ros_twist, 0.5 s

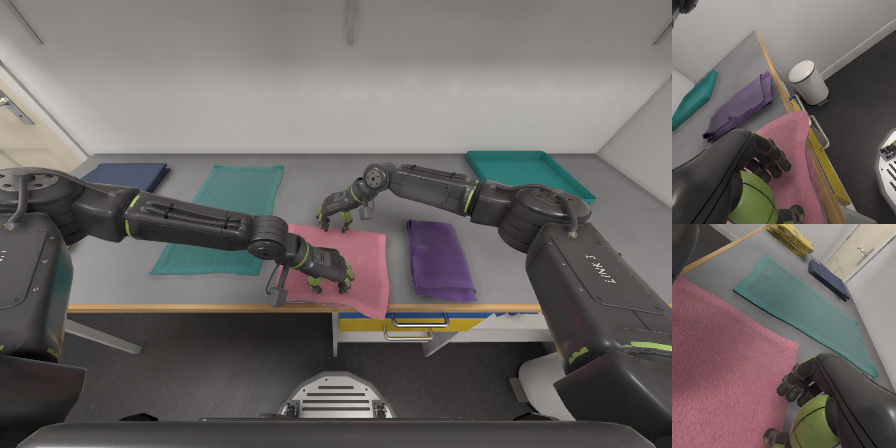R 534 3 838, 0 1 -100, 21 98 1, 39, tips 15 20 124, 21 74 126, 4 74 126, -13 75 122, -28 76 109. L 342 14 839, 0 -1 -100, -8 100 -1, 40, tips 15 -19 124, 21 -74 125, 4 -74 126, -12 -74 122, -27 -77 109. Base. Head 0 49. Camera 102 0 1351, 66 0 -75, 0 -100 0

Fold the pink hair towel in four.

right_twist: {linear: {x: 0.000, y: -0.001, z: -0.011}, angular: {x: 0.00, y: 0.00, z: 0.01}}
right_gripper: {position: 0.039}
right_thumb: {thumb_x: 0.000, thumb_y: 0.000, thumb_z: 0.000}
right_index: {index_x: 0.000, index_y: 0.000, index_z: 0.000}
right_middle: {middle_x: 0.000, middle_y: 0.000, middle_z: 0.000}
right_ring: {ring_x: 0.000, ring_y: 0.000, ring_z: 0.000}
right_little: {little_x: 0.000, little_y: 0.000, little_z: 0.000}
left_twist: {linear: {x: 0.000, y: 0.000, z: -0.012}, angular: {x: 0.00, y: 0.00, z: 0.00}}
left_gripper: {position: 0.039}
left_thumb: {thumb_x: 0.000, thumb_y: 0.000, thumb_z: 0.000}
left_index: {index_x: 0.000, index_y: 0.000, index_z: 0.000}
left_middle: {middle_x: 0.000, middle_y: 0.000, middle_z: 0.000}
left_ring: {ring_x: 0.000, ring_y: 0.000, ring_z: 0.000}
left_little: {little_x: 0.000, little_y: 0.000, little_z: 0.000}
cmd_vel: {linear: {x: 0.000, y: 0.000}, angular: {z: 0.000}}
head: {pan: 0.00, tilt: 0.00}
